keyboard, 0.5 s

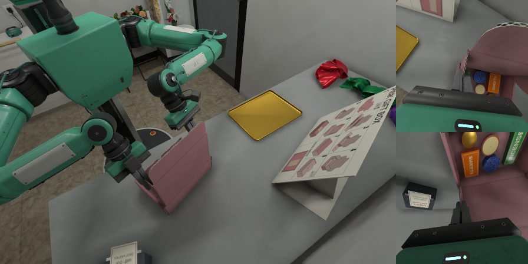R -196 517 238, 38 86 -34, 67 0 75, 2. L -52 515 405, 40 86 -31, -61 0 -79, 2. Base. Camera 695, -7 77 63, 100 9 0

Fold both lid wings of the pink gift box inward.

R> a14 r7 s28 q39 z30 L> d25 r7 w19 e39 z29
